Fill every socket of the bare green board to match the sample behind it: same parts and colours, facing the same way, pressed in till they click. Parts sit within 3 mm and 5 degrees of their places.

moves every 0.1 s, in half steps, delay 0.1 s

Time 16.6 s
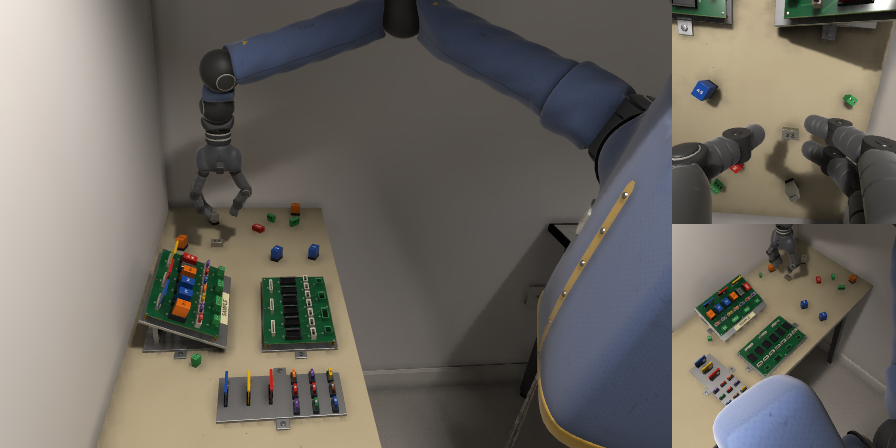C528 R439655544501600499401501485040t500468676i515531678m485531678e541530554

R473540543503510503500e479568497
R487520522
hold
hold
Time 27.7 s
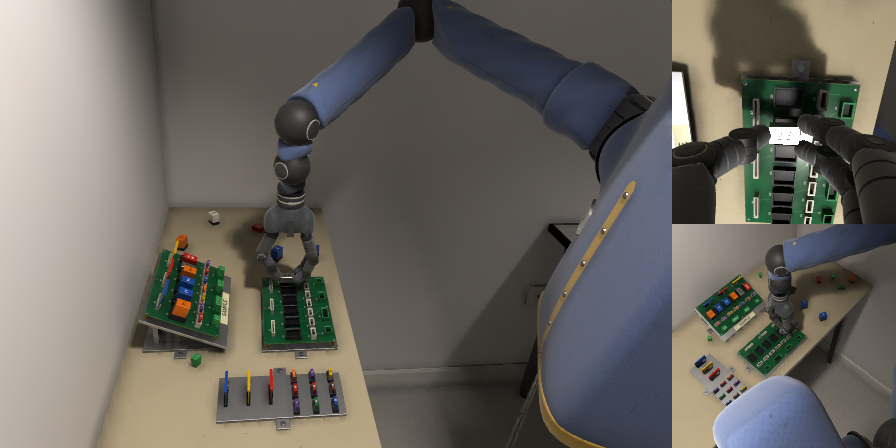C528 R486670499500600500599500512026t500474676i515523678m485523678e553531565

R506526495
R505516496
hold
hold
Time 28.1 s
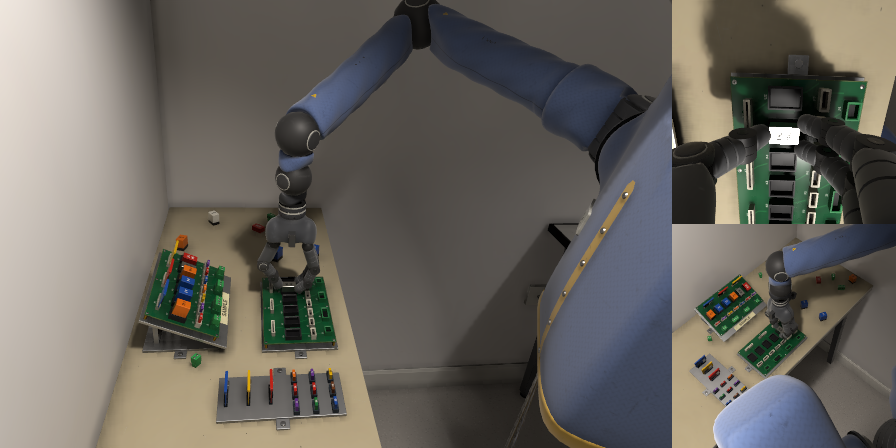C528 R487675498500600500599500511026t500474676i515523678m485523678e552535566

hold
R500498497t500503499i500497499m500497499
R497498497t500501500i500499500m500499500
R497496497t500498500i500502500m500502500
R500492497t500497500i500503500m500503500
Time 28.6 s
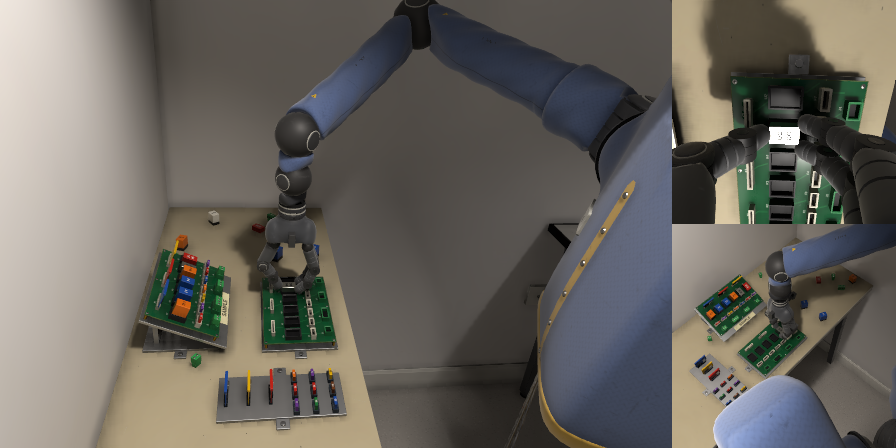C528 R487675498500600500599500511027t500474676i515524678m485524678e552535565

R502484499
R506474498t500499500
R521474501i500501500m500502500
R537482503i500501500m500502500
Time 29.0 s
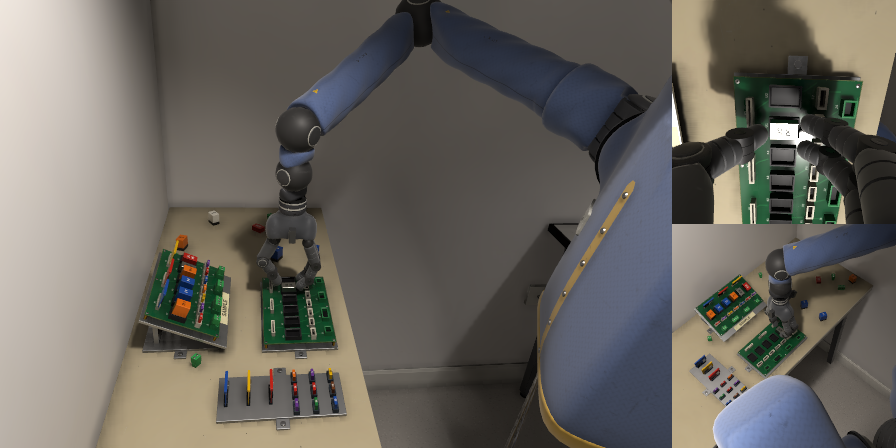C528 R487672498500600500599500511032t500471676i515527678m485526678e553534566

R537496503
R525508502502502499500t500499500e508502506
R512514498
R503514497
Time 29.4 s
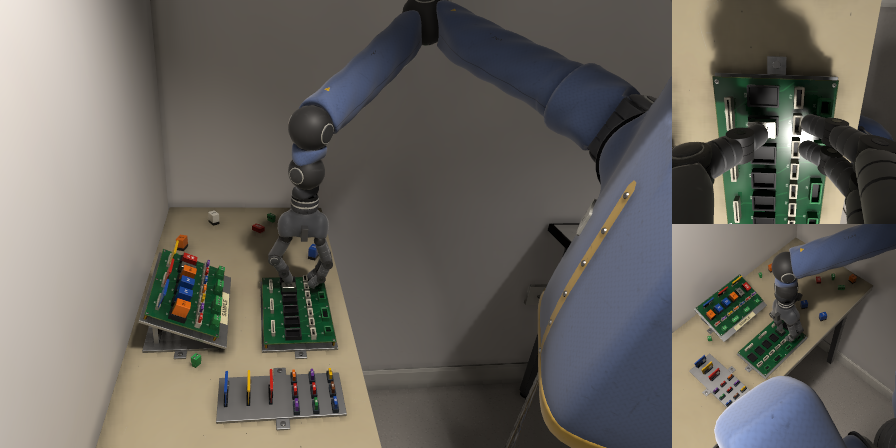C528 R494672500500600500599500510034t500471676i515527678m485528678e557533568

R502514496t500499501
R503516497
R504516499t500498502
hold
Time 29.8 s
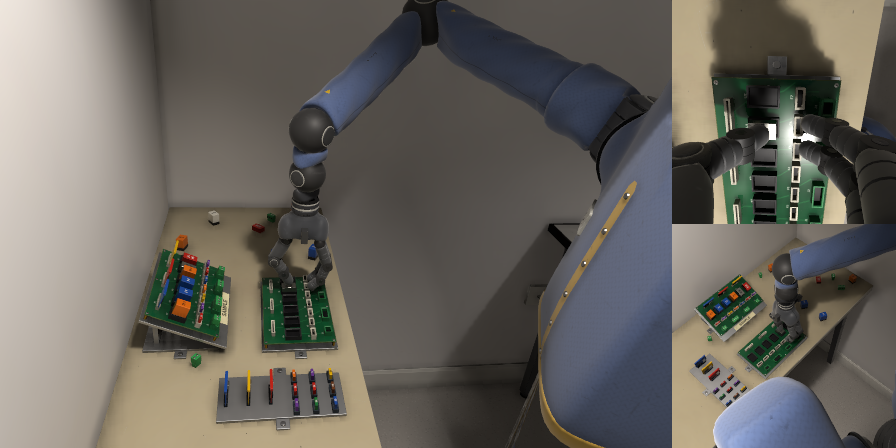C528 R493673499498600500599502510032t500473675i515527678m485528678e557533568

Rt500496503
hold
R506512498t500495503
R506500498t500494503
R503486497t500494503
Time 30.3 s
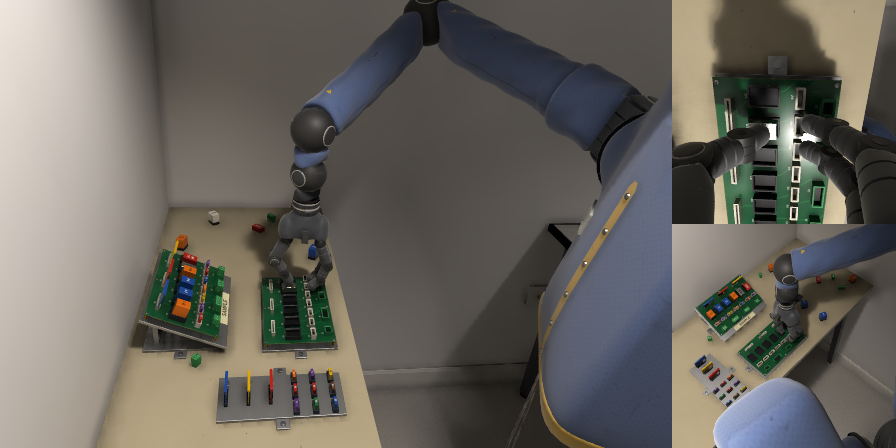C528 R493672499498600500599502510032t500473676i515527678m485528678e557534569

R502486496
R502488496t500499500
Rt500502499
Rt500503498
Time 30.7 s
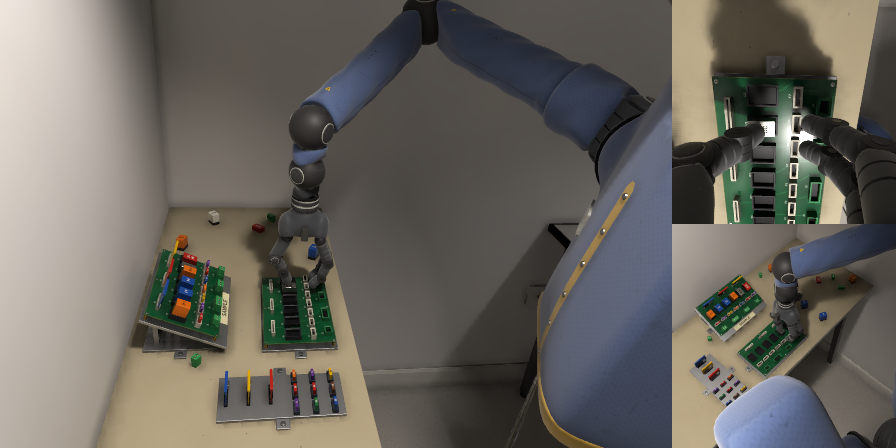C528 R494671499500600500599500510037t500468678i515527678m485528678e557532569

Rt500499499i500503500m500503500
R500494497
R498488501t500498500
R490482519500504500500
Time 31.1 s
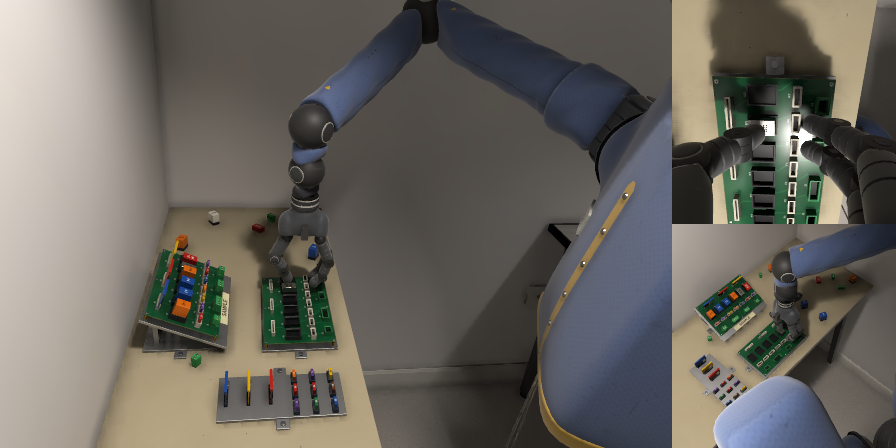C528 R494670499500600501599500510039t500468677i515530678m485530678e557532568

R482482544500512500500
R469488572500520500500e528502521
R459496597500526500500e529508523
R452500611500530500500e525516521
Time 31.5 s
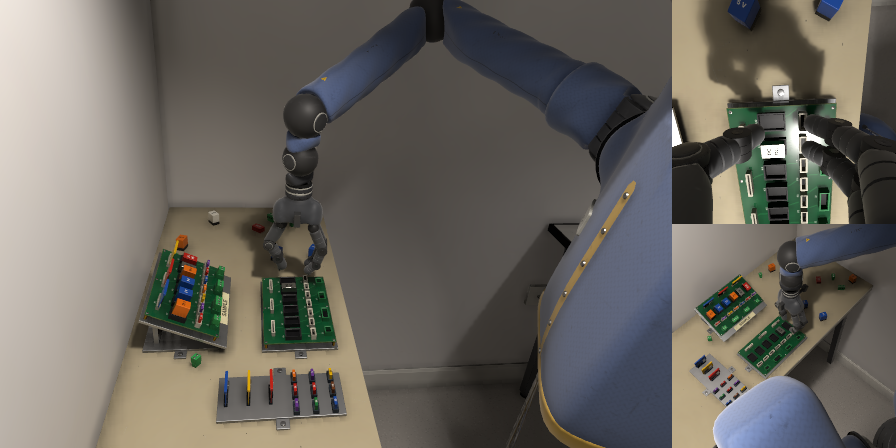C528 R489668511500600500600500500040t500468677i515530678m485531678e561531571

R452502611501532502500e524516519
R452500611501532502500e518516516
R452500611501532502500e509520511
R450500612501532502500e502518506
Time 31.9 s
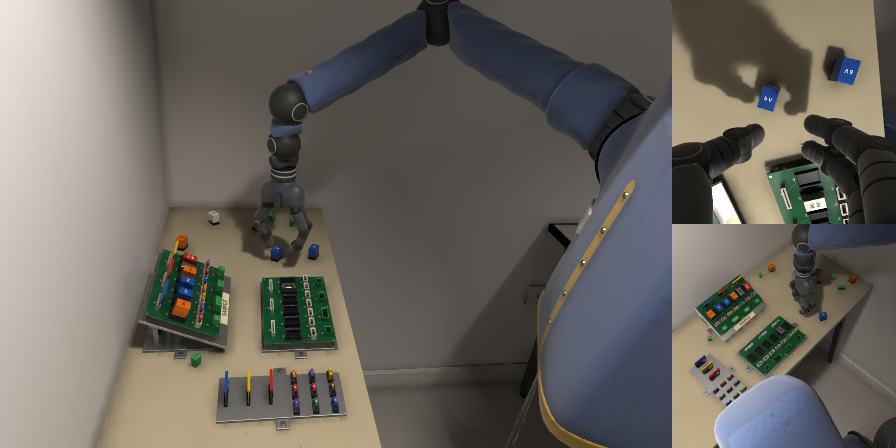C528 R478669534501600499597499478040t500468677i515530678m485531678e566534575

R450500612501532502500e498534507
R452500611501530502500e496548508
R452502611503530500500e488544502
R453504607504530502500e474532491
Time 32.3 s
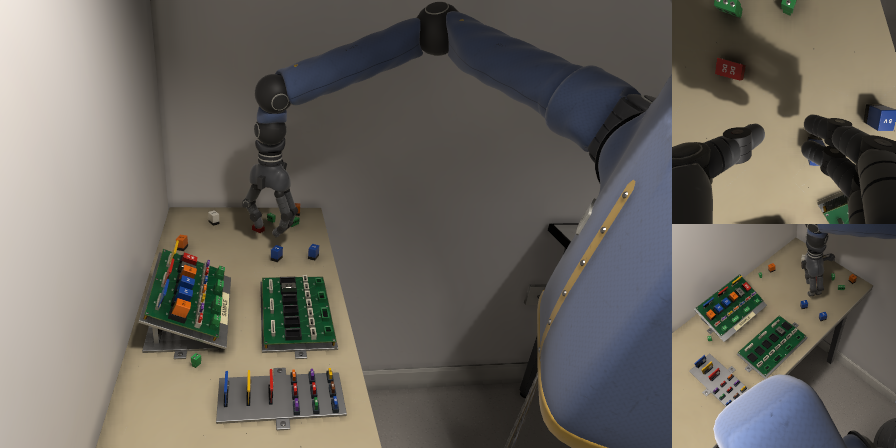C528 R468669558501600499590499456040t500468677i515530678m485531678e566539576

R454508598504530502500
R468522571501522502500
R481530539501510502500
R494522515
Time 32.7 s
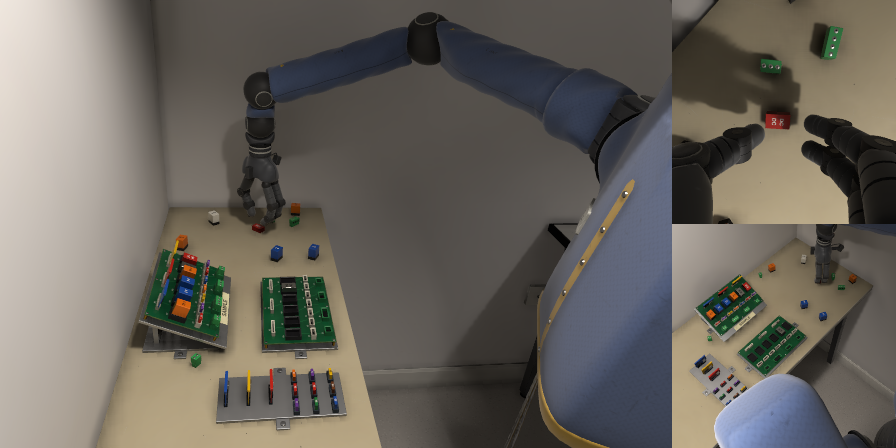C528 R460673577501600499581498441040t500468677i515530678m485531678e562545574

R498506501
hold
hold
hold
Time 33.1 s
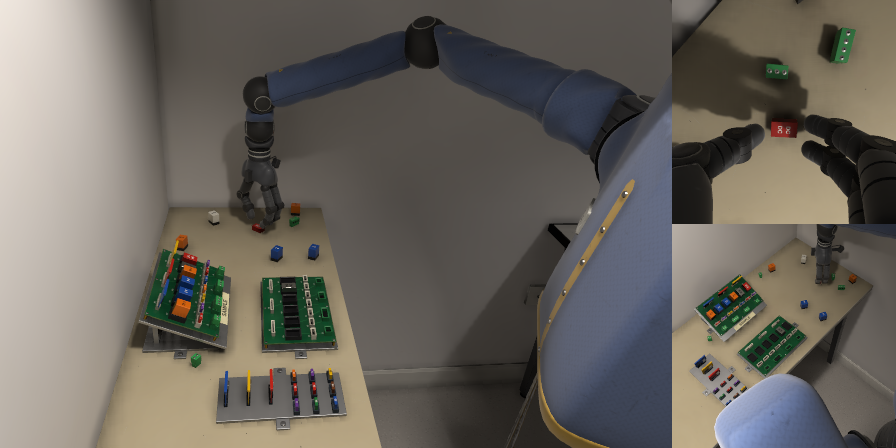C528 R460675578500600500581499441040t500468677i515530678m485531678e561547574

hold
hold
R500496497
R500496497
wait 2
R500508497501502502500
R499518496
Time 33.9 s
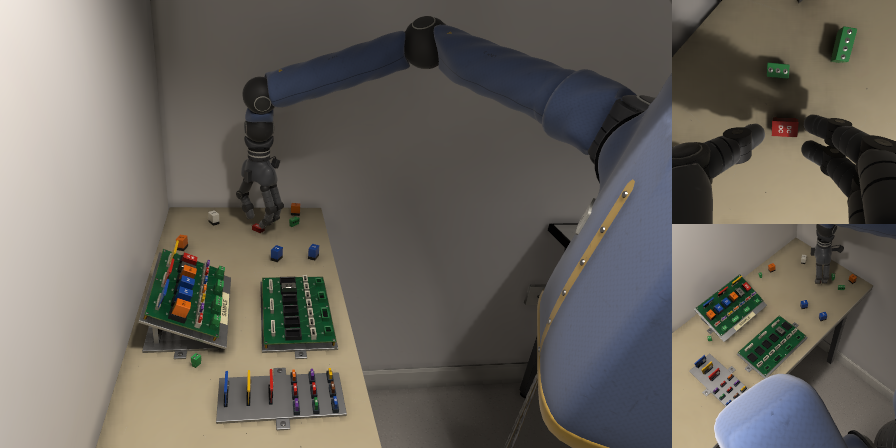C528 R459676578500600500581500441040t500468677i515530678m485531678e560547574

R501524494
R502520496
R503512497
R502502499500500500500
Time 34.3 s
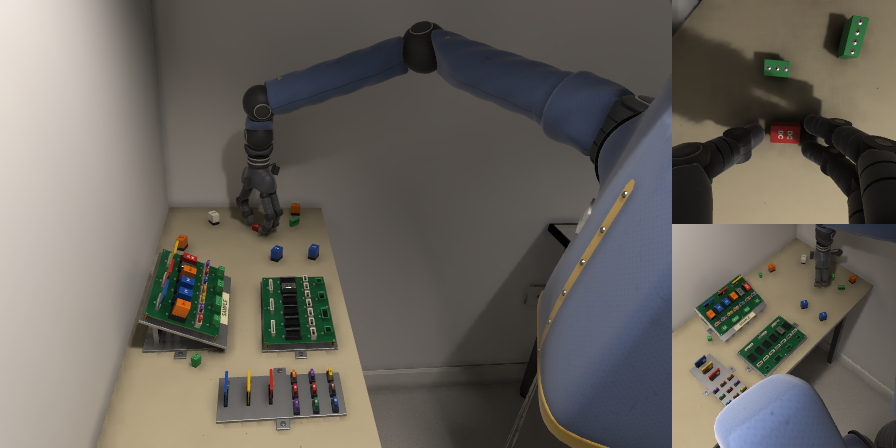C528 R459681578500600500580500440040t500468677i515530678m485531678e560550574

hold
hold
R502496496
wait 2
R503496497
hold
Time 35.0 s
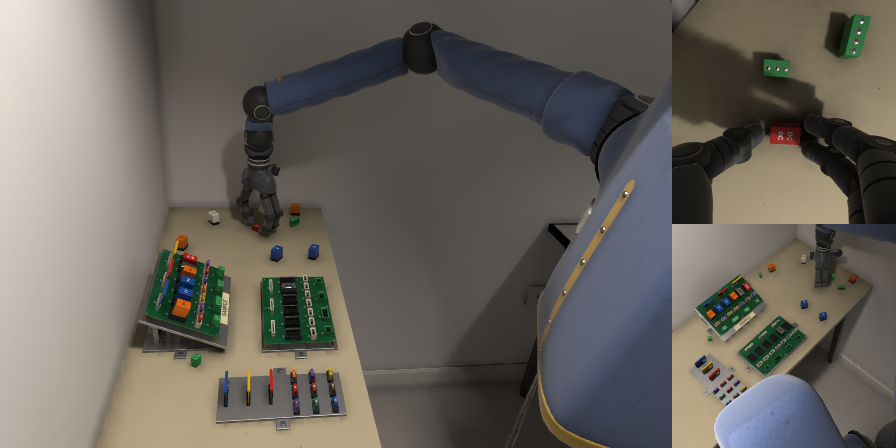C528 R459681577500600500580500440040t500468677i515530678m485531678e559551574

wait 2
Rt500506500i500495500m500495500
hold
R502496496t500506500i500495500m500495500
Rt500506500i500495500m500495500
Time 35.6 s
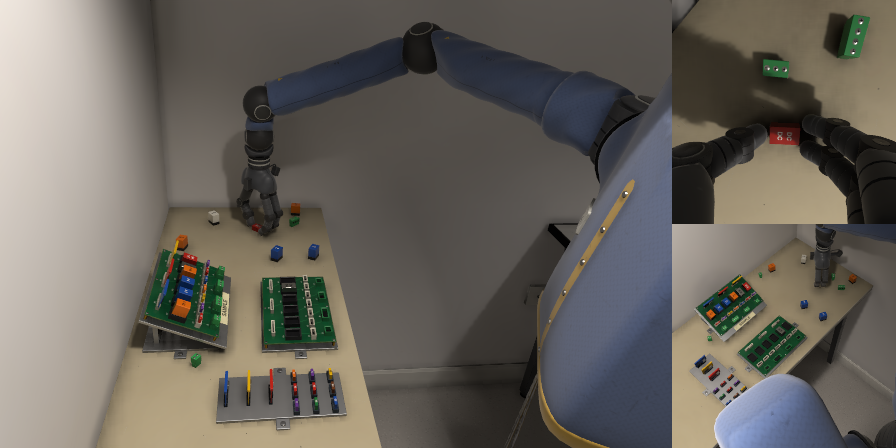C528 R459681577500600500580500440033t500472677i515527678m485527678e560551574

Rt500506500i500495500m500495500
Rt500501500i500499500m500494500
R502496499t500504498i500498499m500498499
Rt500507497i500496498m500496498
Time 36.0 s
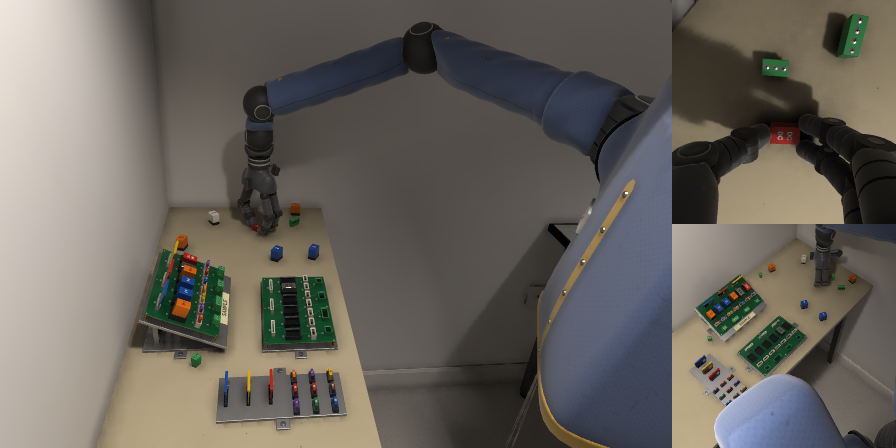C528 R459681577500600500580500440027t500474678i515525679m485524679e560551574

Rt500509497i500495498m500496498
Rt500506498
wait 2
R500484497t500506498
R503472495500502500500m500495498
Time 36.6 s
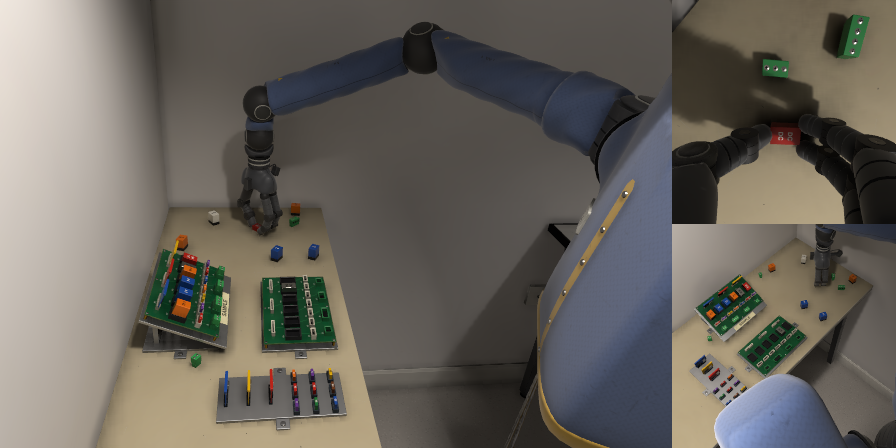C528 R459681577500600500580500440026t500476677i515525678m485524678e560551574

R507456481500516500500
R516452463500534500500
R522462442500554500500t500507498i500494499e515494508
R528478430499566498500t500508497i500494498m500494498e512506508
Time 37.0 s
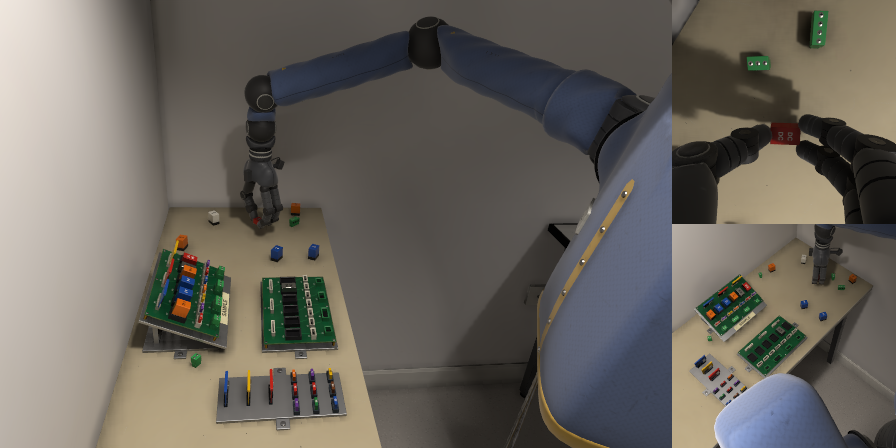C528 R461673573499600500569501428026t500476677i515525678m485524678e563548576

R528488424499572498500e513514510
R530490423499574498500e509518508
R530492423499574498500e509520508
R533492423497574500500e509522508
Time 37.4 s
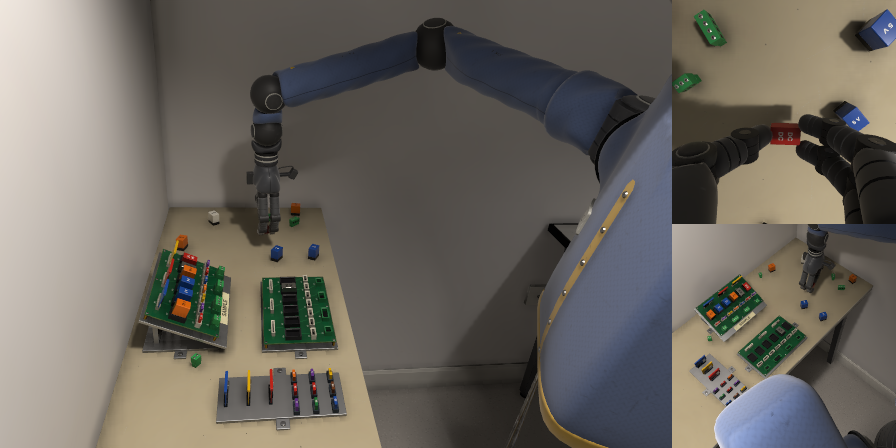C528 R467671557500600501524501403026t500476676i515524678m485524678e567548578

R530492423497574500500e503514503
R530490423499574498500e493490495
R528490422499574498500e493488495
R531490422499574498500e495496497
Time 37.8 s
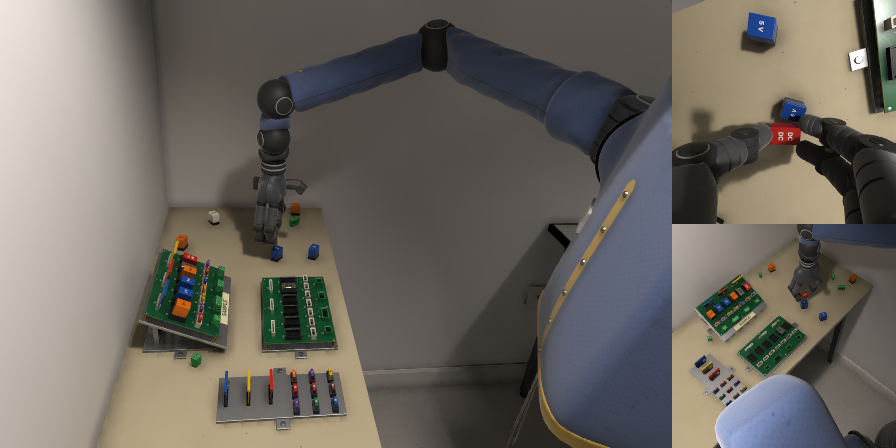C528 R473669542500600501471501404026t500476676i515524678m485524678e568549579

R533492423497574500500e492488494
R531492425498574501500e492488494
R531490425499574498500e491500495
R530492423497574500500e483498488
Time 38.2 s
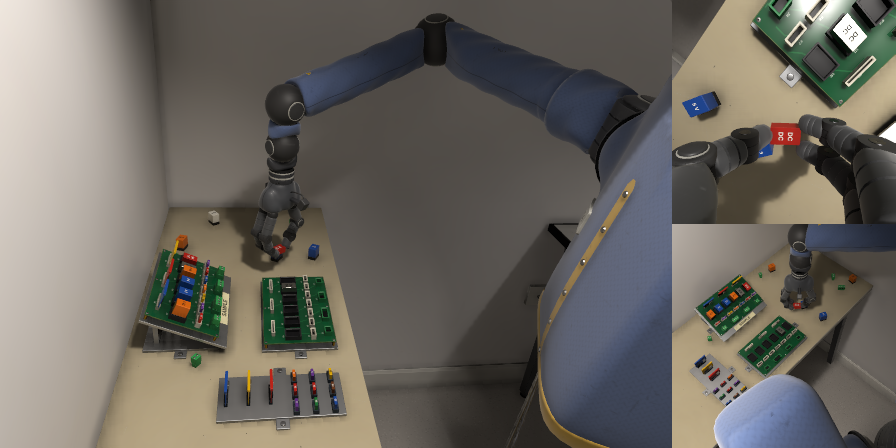C528 R479668527499600501426500432026t500476676i515524678m485524678e567546578

R528494424497574500500e479486484
R529500426499572498500e477496485
R524516441499554498500e482516491
R518528459498532501500e489524496
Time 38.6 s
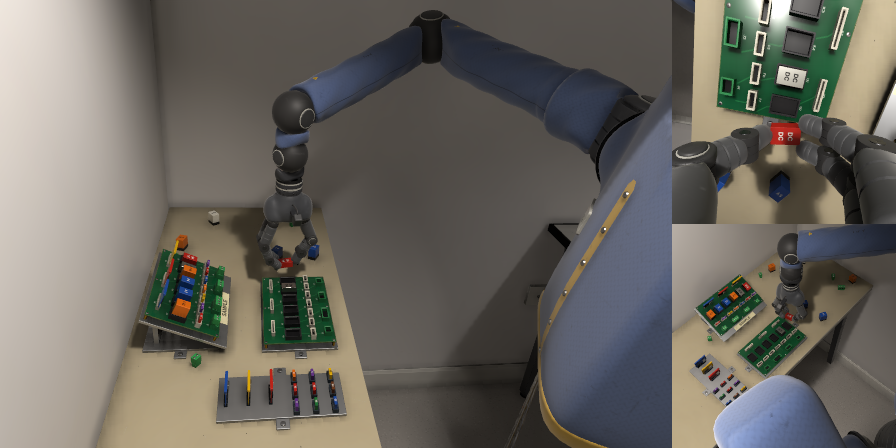C528 R485668511500600501403500477026t500476676i515524678m485524678e563544575

R509522480498514501500
hold
hold
hold
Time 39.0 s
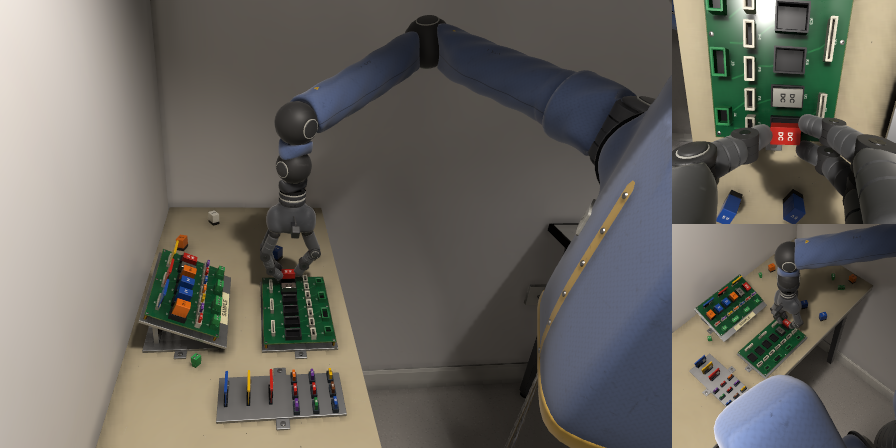C528 R486672508500600500401500487026t500476676i515524678m485524678e561547574

R500502497500502500500
R500510497500504500500
R500514497
R500510497
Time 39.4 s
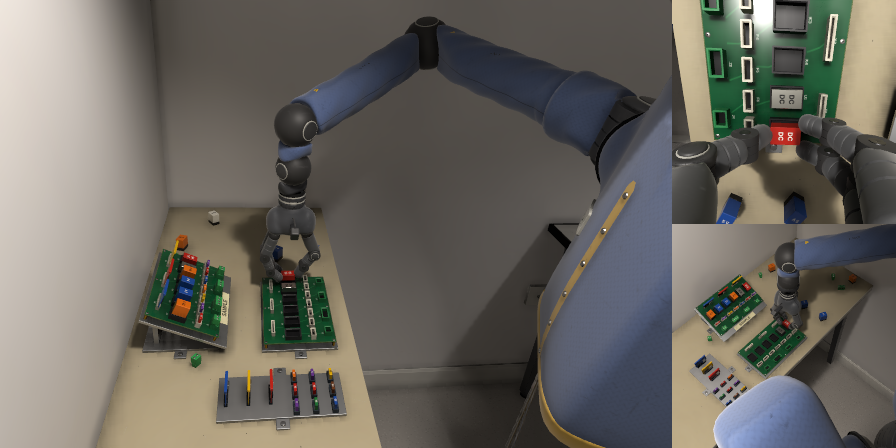C528 R486674508500600500401500489026t500476676i515524678m485524678e561548574

R500504497
hold
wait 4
R502498499
hold
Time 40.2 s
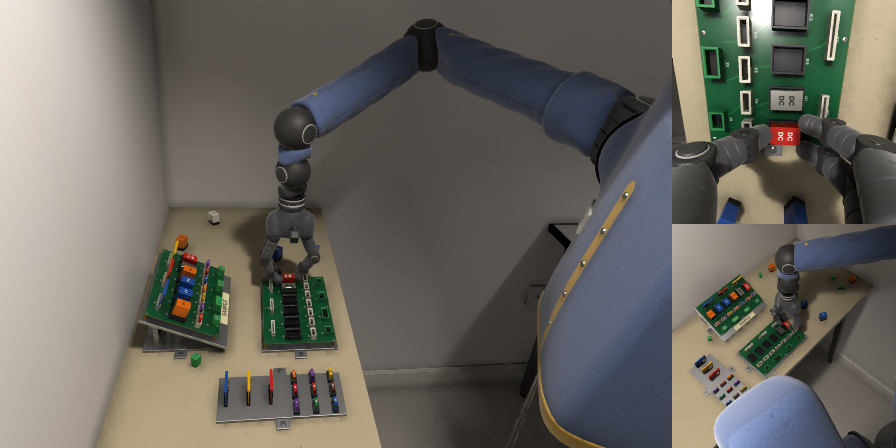C528 R486675508500600500401500489026t500476676i515524678m485524678e560549574

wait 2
Rt500504499i500497499m500497499
Rt500500499i500499500m500499500
R500496497t500498500i500501500m500501500
Rt500497500i500503500m500503500
hold
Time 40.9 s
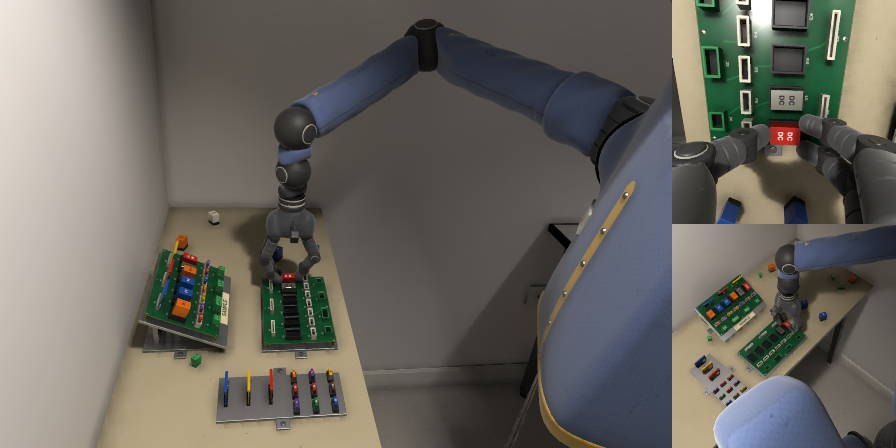C528 R486675508500600500401500489028t500474676i515525678m485525678e560549574

hold
Ri500500499
Ri500499500
R502490499t500498500m500499500
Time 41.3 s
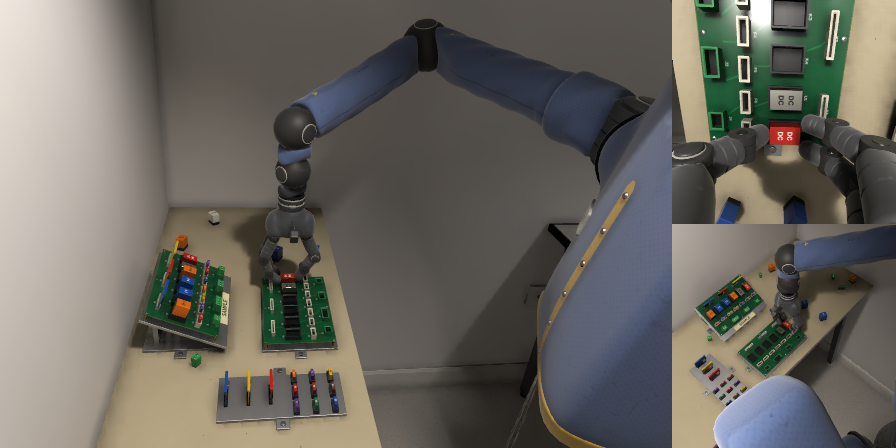C528 R486675508500600500401500489031t500474676i515527678m485527678e560549574

R502478499
R492472496t500498500
R474476493i500501500m500501500
R465490493
